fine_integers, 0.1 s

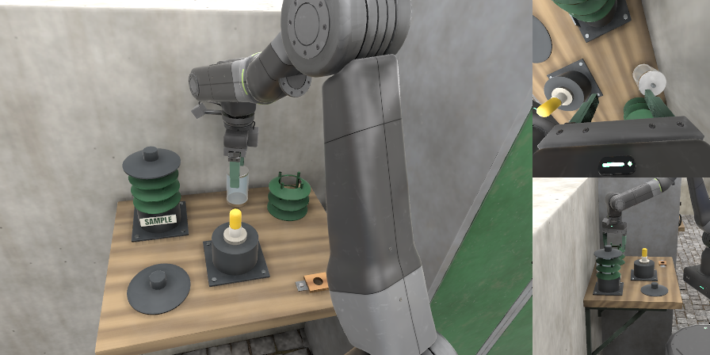R 575 -122 139, 0 0 -100, 73 -68 0, 84. Camera 19 290 596, 61 -56 -56, -64 -77 6
57461,-12173,13932,-28830,-12466,-3,8414

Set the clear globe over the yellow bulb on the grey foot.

57982,-12513,14263,-29844,-11089,-1053,8414
